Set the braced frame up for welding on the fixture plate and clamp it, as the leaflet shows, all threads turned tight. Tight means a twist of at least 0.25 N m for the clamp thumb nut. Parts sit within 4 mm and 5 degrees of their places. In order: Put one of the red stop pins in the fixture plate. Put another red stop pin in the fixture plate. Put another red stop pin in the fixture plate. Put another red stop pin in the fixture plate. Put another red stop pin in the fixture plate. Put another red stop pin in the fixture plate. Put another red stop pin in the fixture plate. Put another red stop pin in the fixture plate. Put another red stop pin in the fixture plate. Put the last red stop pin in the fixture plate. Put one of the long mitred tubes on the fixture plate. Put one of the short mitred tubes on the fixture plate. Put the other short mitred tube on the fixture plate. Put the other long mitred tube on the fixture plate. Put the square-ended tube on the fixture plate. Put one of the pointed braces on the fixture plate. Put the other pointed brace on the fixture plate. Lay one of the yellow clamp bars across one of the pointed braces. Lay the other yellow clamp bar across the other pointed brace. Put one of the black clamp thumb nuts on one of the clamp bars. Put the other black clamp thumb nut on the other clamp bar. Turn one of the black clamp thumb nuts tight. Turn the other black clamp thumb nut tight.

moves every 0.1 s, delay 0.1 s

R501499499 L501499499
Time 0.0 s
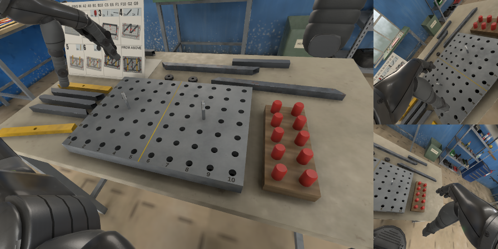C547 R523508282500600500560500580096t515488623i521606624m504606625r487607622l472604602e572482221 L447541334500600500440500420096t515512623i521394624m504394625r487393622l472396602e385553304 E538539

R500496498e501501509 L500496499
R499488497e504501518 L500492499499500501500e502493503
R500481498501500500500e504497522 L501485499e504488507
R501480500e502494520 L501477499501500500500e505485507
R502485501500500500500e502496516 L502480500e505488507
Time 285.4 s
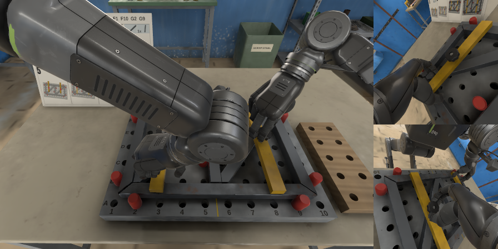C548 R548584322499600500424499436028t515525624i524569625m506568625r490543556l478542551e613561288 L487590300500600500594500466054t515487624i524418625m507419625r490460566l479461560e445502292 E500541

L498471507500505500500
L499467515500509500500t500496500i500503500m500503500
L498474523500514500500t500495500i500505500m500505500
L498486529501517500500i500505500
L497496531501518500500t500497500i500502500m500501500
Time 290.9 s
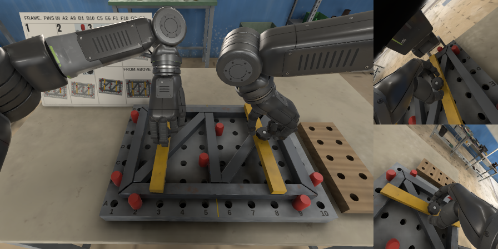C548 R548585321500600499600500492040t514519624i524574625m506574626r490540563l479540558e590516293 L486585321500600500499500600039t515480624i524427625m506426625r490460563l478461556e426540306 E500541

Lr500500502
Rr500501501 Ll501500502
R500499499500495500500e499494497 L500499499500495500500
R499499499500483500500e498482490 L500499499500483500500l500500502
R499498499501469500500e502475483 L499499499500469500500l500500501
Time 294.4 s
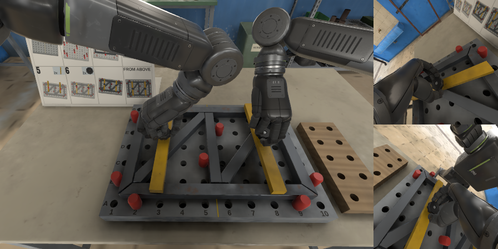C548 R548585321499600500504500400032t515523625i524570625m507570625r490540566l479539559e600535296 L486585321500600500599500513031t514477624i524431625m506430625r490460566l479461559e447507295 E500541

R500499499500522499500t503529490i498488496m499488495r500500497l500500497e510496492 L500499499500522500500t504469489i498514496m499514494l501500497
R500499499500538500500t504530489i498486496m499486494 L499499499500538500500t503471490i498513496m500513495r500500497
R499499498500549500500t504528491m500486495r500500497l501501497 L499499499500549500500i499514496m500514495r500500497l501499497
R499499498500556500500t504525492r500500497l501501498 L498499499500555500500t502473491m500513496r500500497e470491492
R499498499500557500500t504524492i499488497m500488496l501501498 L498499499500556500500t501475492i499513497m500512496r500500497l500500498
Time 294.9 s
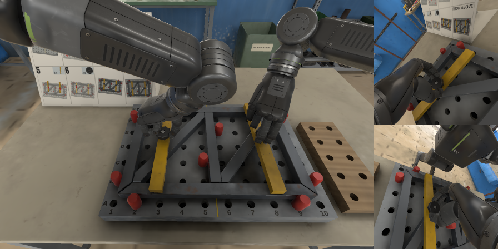C548 R548585321500600500449500414028t514526624i523569625m506569625r490540562l479540556e607534290 L486585321500600500590500456028t515475624i524432625m506431624r490460562l479460556e441504293 E500541

R499499499500557500500t504522494i499489498m500489497r500500497l500500498 L499499500500556500500t501477493i498511498m500511497r500500497l500500498
R499499499500557500500t504519495i499491498m500490497l500500498e533501460 L499499500500556500500t501479494i498509498m500509497l500500498e451503490
R499499499500556500500t504517495i498492498m500491497r500501497l500500498 L499499500500556499500t500482495i498508498m500508497r500499497l500499498
R499499499501555500500t503515496i498493498m500493498l500501498 L499499499500555499500t500484496i499507498m500507498l500499498
R499499499501553500500t503514497e519496465 L499499499500552500500t500486496i499506498m500506498e446520487
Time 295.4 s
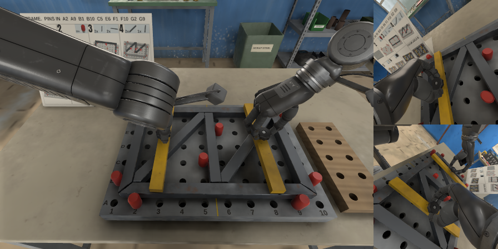C548 R548585322501600499400501495029t515525624i524569625m506569625r491541558l479540553e623535273 L486585322500600500513500401029t515475624i524432625m506431625r490459558l479460552e419505289 E500541

R499499499501549501500t502515496r499501499l500501499 L499499500500548500500t500486497i499506499r499499499l500499499
R499499499501545501500t502517495i499492498m500492497l500501499 L499499500500544500500e464515486
R499499499500542500500t502518495r499501499 L499499500500542499500t500482495i499508498m500508497r499498499e472513487
R499499499500540500500t502519495i499491498m500491497r500501499 L499499500500540499500
R499499499500538500500t502521494i499490498e497492502 L499499500500538499500t500483496m501507498
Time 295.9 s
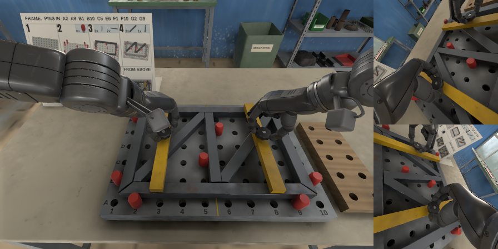C548 R548585322500600500428500570029t515525624i524569625m506569625r490542556l478542551e630532260 L486585321499600500437500423029t515476624i523432625m506431625r490458556l478458551e398513282 E500541

R499499500500538500500t503521494m500490497e495498511 L499499500500537500500e488520502
R499499500500537500500 L499499500500536500500
R499499500500539500500 L500499500499539500500
R499499500500542500500t503519495i498491498m500491497 L499499500499542500500
R499499500499545500500 L499500500499545500500t499484496i499506499e510528520
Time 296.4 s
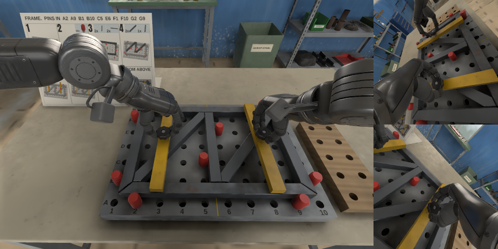C548 R548585322499600500487500599029t514525624i524569625m506568625r490543556l478542551e626529265 L486585321499600500402499478029t515476624i524432625m507431625r490457556l478458551e392525284 E500541

R499499500499550499500t503518495i498493498m500492497 L500500500499550500500t499485496
R499499500499555499500t503517496m500493498e451471541 L500499500499555500500
R499499500499557499500 L500500500499557500500t498486497m500506498
R499499500499558499500e451483533 L500500499500557500500t498487497e544511527
R499499500499557499500e452483526 L501500499500557501500
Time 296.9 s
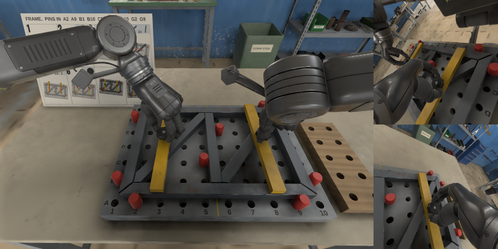C548 R548585322499600500570501571029t514524624i523569625m507568625r490543556l478542551e607517283 L486585322500600501423500563029t515475624i524431625m507431625r490457556l478458551e403538296 E500541

R499499499499554499500e458482517 L501499499500555501500t498488497
R500499499500549499500e464484511 L501499499499549501500t499488497
R500499499499538500500t503511498i499496499m500495498e474488506 L501499499500538501500t499493498i499504499m500504499
R499499499499524500500t500502500i500499500m500499500 L501499499500524502500t500499500i500501500m500501500
R499499499499512500500t500499500i500501500m500501500 L500499499500512502500t500501500i500499500m500499500
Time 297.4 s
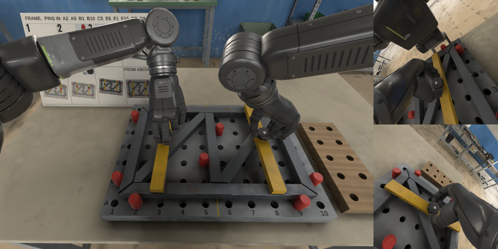C548 R549585321500600500600500499030t513524624i523569625m507569625r490543556l478542551e588509290 L486585322501600500492500600030t515475624i524431625m507430625r490457556l478458551e423540305 E500541

R499499499499505500500t500499500i500501500m500501500 L500499499500505501500t500501500i500498500m500498500
Rt501498500i500502500m500502500 Lt500502500i500498500m500498500
Rt501498500i500503500m500503500 Lt500503500i500498500m500498500
Rt501497500i500503500m500503500 Lt500503500i500497500m500497500
Rr500500501l500500501 L500499498i500498500
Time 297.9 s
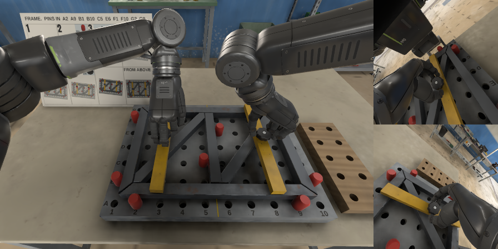C548 R548585321500600499600500492036t513521624i524572625m507572625r490543556l478542551e586509291 L486585321500600500499500600036t515478624i524428626m507427626r490457556l478458551e425540306 E500541

Rt501498500r500500503l500498504 Lt500502500m500499500r500502504l501502502
R500499499t501500500r500499504l500499503 Lt500501500r500501504l501502506
R501499499t501500500r500498507l501498505 Lr500502507l500501504
Ri500501500l500500503 Ll500501503
Rr500500503l500500503 Lr500501505l500500502
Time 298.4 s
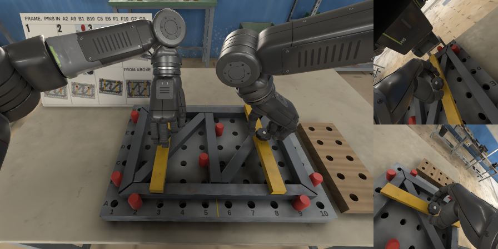C548 R548585321500600499600500492039t514519624i524573625m507574625r490541562l478540556e587509291 L486585321500600500499500600039t515480624i524426626m507425626r490459562l478460556e426540306 E500541

Rr500500502l500500502 Lr500500502
Rr500500502 Lr500500502l501500502
L499499499500499500500
R499499499501490500500l501500501 L499499499500489500500l500500502
R499499499501476500500 L500499499500476500500
R500499498500461500500e517497488 L499499499500462500500l500500501e470499491
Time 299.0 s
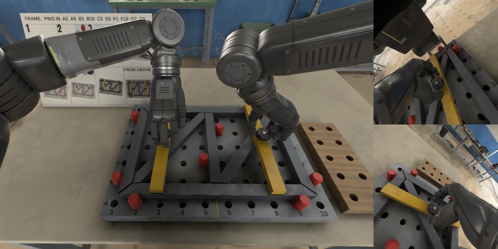C548 R548585321500600500600500496040t514519624i524574625m507574625r490540566l478540559e587508290 L486585321500600500494500600039t515480624i524426626m507425626r490460566l479461559e424540305 E500541

R500499498500451500500l500499501 L499499498500452500500
R500498499500445500500 L499499499500445500500e453495479
R499498499500444501500 L500498499501443499500
R500499499500444500500e548516470 L500499499501443499500e458488471
R501500499501444500500 L500499499500444499500
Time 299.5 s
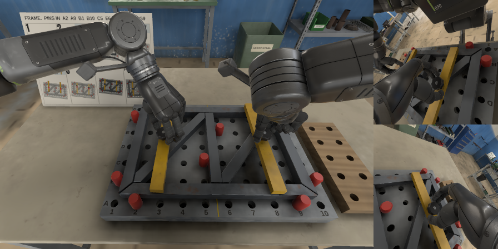C548 R548585321500600499569501572040t514519624i524574625m507574625r490540566l479539560e602510282 L486585321499600500422499563039t515480624i524426626m507426626r490460566l478461560e406538297 E500541

R501499499501446500500e549528463 L500499499500445499500e470478472
R500499499500448501500 L500498499501448499500
R500499499500453501500 L500498499501453499500e492460476
R501499500500460501500 L500498499500460499500
R501499500500463501500 L500498499500463499500
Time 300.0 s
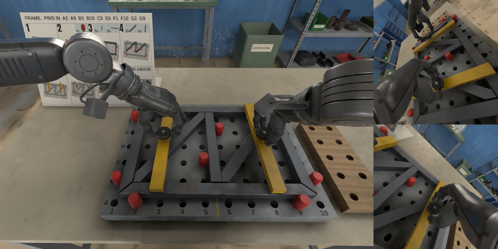C548 R548585321501600499485501599040t514519624i524574625m507574625r490540566l479539560e624523266 L486585322499600500403500476039t515480624i524426626m507426626r490460566l478461560e393526284 E500541

R500500500500465501500e512516486 L500500499500464500500e516461488
R500499500501465501500 L499499499500464500500e515471493
R500499499501465500500e506519498 L499499499500464500500e511491503
R500499499500464500500 L500499499500464500500e508507513
R500500499499461500500 L500499500500460500500e515509519
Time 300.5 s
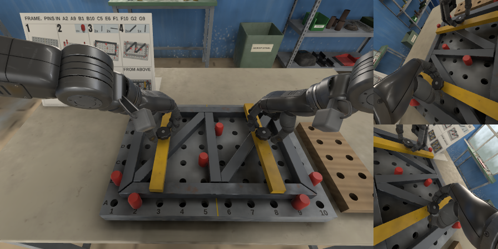C548 R548585322500600500429500571040t514519624i524574625m507574625r490540566l479539560e630532260 L486585321500600500436500423039t515480624i524426626m507426626r490460566l478461560e398511280 E500541

R499499501500457500500 L499498500501457500500
R499499500500452500500 L500499499501453500500
R499499499500448500500 L500499499500448500500e552481516
R499499498500444501500 L500499499500444500500
R499499499501443501500 L499499499500443500500e557486512
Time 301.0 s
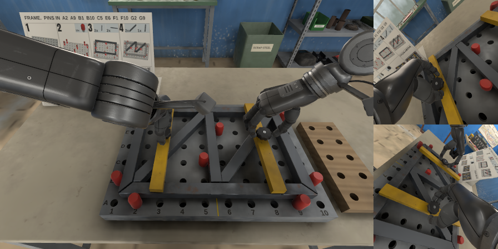C548 R549585321501600499400501501040t514519624i524574625m507574625r490540566l479539560e626536270 L486585321501600500508500400039t515480624i524426626m507426626r490460566l478461560e413509289 E500541

R499499499500444501500 L499500499499444500500
R498499499500443500500e465498539 L499499499499442501500
R498500499500443499500 L499500498499442501500e545499506
R499499499501443499500t501501500m500499500 L499499498499443500500t500499500i499501500m500501500
R500499499501449499500t501505500i500496500m500495500e469499524 L499499498500450500500t500495500i499506500m500506500e526505504
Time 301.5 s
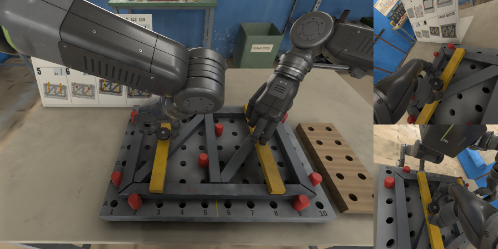C548 R548585321499600499445499416040t514519624i524574625m507574625r490540566l479539560e610537289 L486586322500600500588500453039t515480624i524426626m507426626r490460566l478461560e438506294 E500541

R499498499501458499500e475494517 L500499498500458500500i500506500
R499499499501473499500t500505500i500496500m500495500 L499499498500473500500t500495500i500505500m500505500
R500499499500487499500t499500500m500499500e492495504 L499499499500487500500t501494499i500503499m500504499
R500499499500502499500t500512497i499496499m500494498r500500499l500501499e497492500 L499499499500502500500t502482495i499508497m499509496r500499498l501500498
R500499499500514499500t502523494i499490498m499489496r500500497l501500497e504492495 L500499499500514500500t504472491i498512496m499513495r500500497
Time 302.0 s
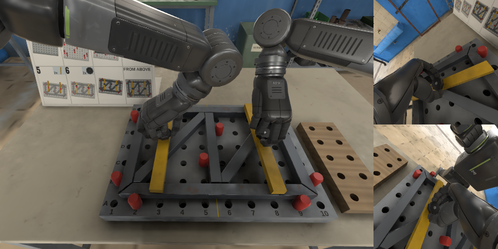C548 R548585321499600499504499400032t515523625i524570625m506570626r490540566l479539560e600535296 L486585321500600501599500513031t514477625i524431626m507430626r490460566l478461560e446508295 E500541

R500499499501529499500t503528491i499488497m499486495 L499499499500529500500t503476493i498511497m499511496l501500497
R500499499501544500500r500500497l501500497 L499499499500544500500i498512497m500511496r500500497
R500499499500553500500t504527491i498487497m500485495r500500497l501500497 L499498499500553500500r500500497l501500498
R499499499500556500500t503524492i498489497m500486495 L499499499500555500500t501479494i499511498l500500498
R499499499500557500500t503521494i498490498m500488496r500500497l500500498e536502464 L499499499500556500500t500480495i499510498m500509497r500500497l500500498e461497491
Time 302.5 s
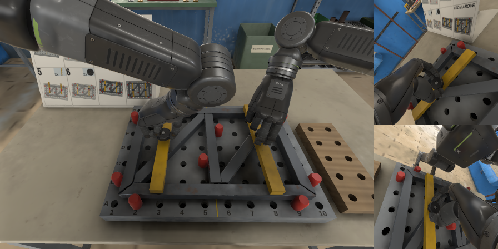C548 R548586322500600500451500413028t514526624i524569625m506569625r490540562l479539556e609536290 L486586322500600500591500458028t516475624i523432625m506432625r490460562l479461556e440506294 E500541

R499499499500557500500t503519495i499491498m500489496l500500498 L499499499500556500500t500481495i499509498l500500498
R500499499500557500500t502516496i499492498m500490497r500501497l500500498 L499499499500556500500t500483496m500508498r500499497l500499498e449506489
R500499499500558500500t502514496i499493498m500491497l500501498 L499499500500556500500t500485496i499508498m500507498l500499498
R500499499501555500500t502513497i499494499m500492498e522496462 L499499499500554500500t500486497i499507499m501506498r500499498e445518487
R500499500501551500500t502512498r499501498 L499499499500550500500t500487497i499506499r500499498l500499498
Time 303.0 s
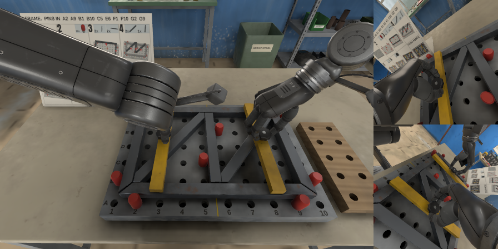C548 R548585321501600499400501494029t515525624i524569625m506569625r491541558l479539553e625536271 L486585321500600500515500401029t515476624i524432625m506432625r490459558l478460553e417507289 E500541

R500499500501548500500t502513497m500491497l500501499 L499499500500547499500t499488497m500505498e456522486
R500499499501544501500t501513497r499501499 L499499500500544499500t499489497i499505498m500505498r500499499l500499499e467514485
R500499499501541500500 L499499500500541500500t499490498r500498499
R500499499500540500500t500512497m500493498r500501499l500501500 L499499500500539500500t499489498
R499499499500538500500e496496507 L499499500499537499500t499485496i499508498m500507497e486517498
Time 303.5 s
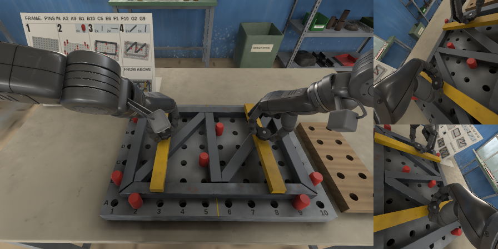C548 R549585322500600500427500569029t516525624i524569625m506569625r490542556l478541551e630532260 L486585321499600501438500422030t515476624i524431625m506431625r490458556l478459551e397515282 E500541

R499499500500537500500t499511498e494498513 L499499500499536499500t500482495i499509498m500509497
R500499500500538500500t500510498i499495499m500494498r500501500 L500499500499537500500i499510498
R500499500500540500500t500509498i499496499 L500499500499540500500
R500499499500542500500t500507498i499497499m500495498 L500499500499542500500e505530518
R500499499500547500500r500500501 L500499500499547500500
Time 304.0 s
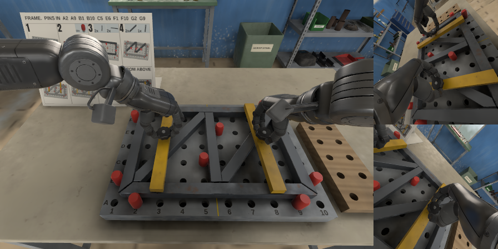C548 R548585321500600500486500599030t515524625i524569625m507569626r490543556l478542551e625528266 L486585321499600501403499477029t515475624i524432625m506431625r490457555l478458551e393527285 E500541

R500499500499553499500t500508498e457471540 L500499500499552500500t499484496i498509498m500508498
R500499500499556499500t500511498i499495499m500494498 L500499500499556500500e535520530
R500499499500557499500t501515497i499494499m500493498 L500499500499557500500t499486496
R500499499500557500500t501518496i499493499m499492498r500500499e455486530 L501499499499557501500i499509498e546509528
R500499499500556500500t502520495i499492498m499491497e456483521 L501499499499556501500t498488497m500508497
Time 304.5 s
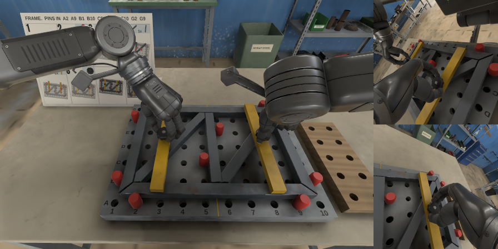C548 R549585322500600500569500572030t515524624i524568625m507568625r490543557l478542551e605516284 L486586322500600501421499562029t516475624i524431626m506430626r490457555l478458551e405539297 E500541

R500499499500551500500m499490497e461482513 L501499499499552501500
R500499499499545500500t502517496i499494498m500492497e468483507 L500499499499546501500t498489497i499508498m500507497
R500499499499532500500t501508499i499497500m500496499 L501499499500532501500t500495499i499503499m500503499
R500499499500518500500t500499500i500500501m500501500 L501499499500518501500t501500500i500499500m500500501
R500499499500507500500t500499500i500501500m500501500 L500499499500508501500t501501500i500499500m500499500
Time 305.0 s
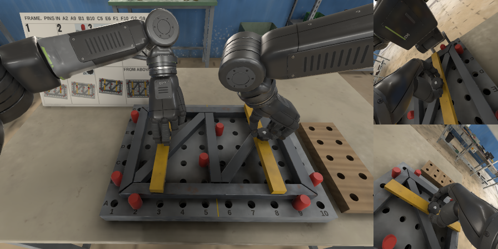C548 R548585321500600500600500499029t514524624i524568625m506569625r490543556l478542551e587509290 L486586321501600501492500600029t515475624i524431625m506430625r490457555l478458551e424540305 E500541

R500499499500502500500t500498500i500502500m500502500 L500499498t500502500i500499500m500499500
Rt500498500i500503500m500502500 Lt500502500i500498500m500498500
Rt500497500i500504500m500504500 Lt500503500i500496500m500496500
Lt500503500i500497500
Rt501498500r500499502l500499501 Lm500498500r500502502l500501502
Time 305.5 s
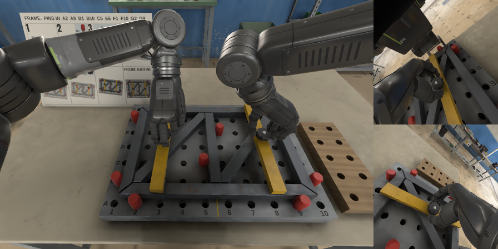C548 R548585321500600500600500492036t514521625i524572626m506572626r490543556l478542551e587509291 L486586321500600501499499600036t516478624i524427625m506427626r490457555l478458551e425540306 E500541

R500499499500492500500t501500500r500498506l500500503 L500499499500492500500t499501500r500501503l500501503
R500499499500479500500r500499505l500499504e506496494 L500499499500479500500r500502507l501503504e486498496
R500499499500464500500r500499503l501497504 L499499499500464500500r500500505l501501505
R499499498500452500500r500500502l501498505 L499498499500453500500m500501499r500501503e462497486
R499499498501446500500r500500502 L499498499500446499500r500500502l500500503
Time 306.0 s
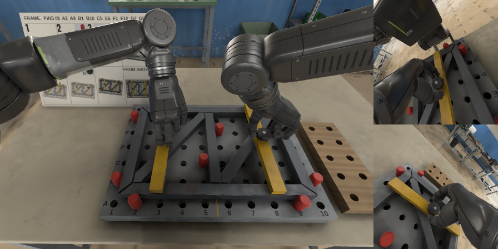C548 R549585321500600499598500519039t515519625i524574625m506574626r490541561l478540555e590508288 L486586321499600501472499596040t515480624i524426625m506425626r490459561l479461555e420540304 E500541

R500498499501445501500r500500502e541508475 L500498499500444499500e454494477
R500499499500444501500r500500502l500500501 L500499499500443499500r500500502l500500502
R500499499500444500500r500500502e550522467 L500499499500443499500r500500502e461484470
R500499499501445500500 L500499499500445499500
R501498499501448500500r500499501e544530463 L500498498501448499500r500500502
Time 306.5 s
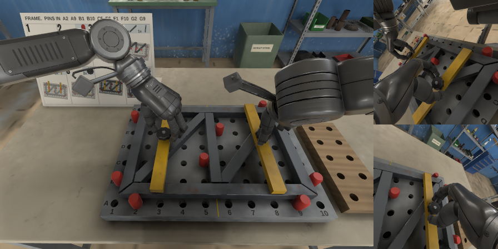C548 R548586321500600499540501592039t515519625i524574625m506574626r490541564l478539559e611514276 L486586322499600500405499532039t515480624i524426625m506426625r490459564l478461559e399536292 E500541

R501499499500453501500r500499501l501500501 L500498498501453499500r500501501e489464476
R501499500500459501500 L500498499501458499500
R501499500500463501500 L500498499500462499500e508459484
R500499500500465501500 L500499499500464500500
R500499500500465501500 L499499499500465500500e515471493
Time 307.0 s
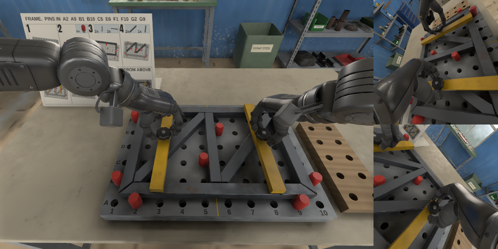C548 R548585322501600499462501593039t515519625i524574625m506574626r490540566l479539560e627527262 L486586322500600500411500454039t515480624i524426625m506426625r490460566l478461559e394519282 E500541

R500499500501465501500e507519497 L500499499500465500500e511491503
R500499499501465500500 L500499499500464500500e508508513
R499500499500461500500 L500499500500461500500e513511519
R499499500500457500500e495511517 L499499500500458499500
R499499500500453500500 L499499500500453500500
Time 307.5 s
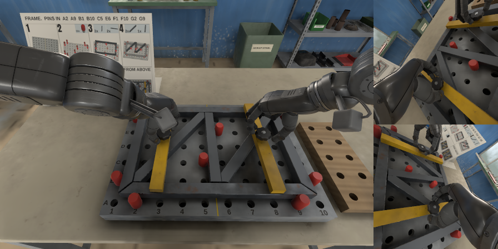C548 R548585321500600500415500552039t515519625i524574625m506574626r490540566l479539560e630534261 L486586321500600500456500410039t515480624i524426625m506426625r490460566l478461559e400514284 E500541

R500499499500449500500 L500499499501448500500
R500499499500445500500e479502536 L500499499500445501500
R499499499500443501500 L500499499500443500500
R498499499500443500500e469498540 L499499499500443500500e554492511
R498500498500443500500 L499500498499443500500
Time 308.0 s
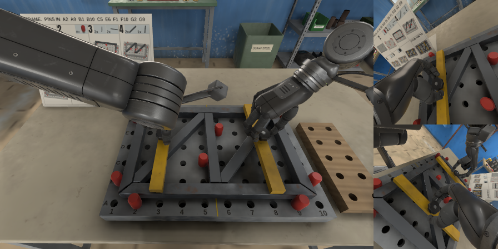C548 R548586322500600500406500466039t515520625i524574625m506574626r490540566l479539560e621538277 L486586322501600500542500409039t515480624i524426625m506426625r490460566l478461559e422508292 E500541

R499499499501444499500e464497536 L499499498499443501500e545495504
R499499499501443499500 L499499498499443500500
R499499499500447499500t500506500i499495500m500494500e467497526 L500498498500448500500t500496500i500505500m500504500
R499499499500455499500 L499500498499456500500
R499499499501469499500i500495500m500494500e482493511 L499499499500469500500t500496500i499505500m500504500
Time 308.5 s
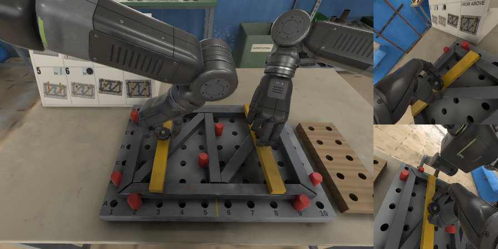C548 R548586321499600499476499403037t515521625i524573626m506573626r490540566l479539560e604537293 L486586321500600501599500485038t515479624i524427625m506427625r490460566l478461559e442508296 E500541

R500499499501485499500t500506498i500497499m500498498l500500499 L499499499500485500500t500496500i499503500m500499500
R500498499500499499500t501516496i499493498m500494497r500500497l500500498e496490500 L500499499500499500500t501489498i499505499m500504499r500500499l501500499
R500499499500512499500t502522493i499490497m500491496l501500497e502493497 L500499499500512500500t503476493i499512497m500511497r500500497l501500497
R500498499500525499500t502523493r500500497 L499499498500526500500t503474492i499513496m499512496
R500498498500541499500i498490497m500490496r500500497l501500497 L498499499500541500500t502479494m500511497r500500497e486490493
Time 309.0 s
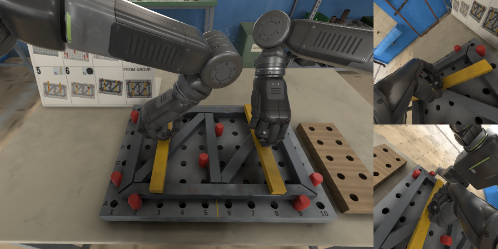C548 R548586321500600499498499400029t514525624i524569625m506569625r490540564l479539558e600534295 L486586321500600500600500507029t515475624i524431626m506430625r491460565l479461558e445509296 E500541

R500498498500552500500r500500497 L499499499500551500500t501481495i498511497m500509497r500500497l500500498
R500498498501556500500t504521494r500500497l500500498 L499499499500555500500t501480494l500500498
R499498499500556500500t505520494i499491498m500490497r500500497l500500498 L499499499500556500500r500500497l500499498
R499498499500557500500e534501462 L499499499500556500500r500500497l501499498e456500491
R499498499500558500500t504519495m500491497r500501497l500501498 L499499499500556500500t500481495i499510498m500508498l500499498
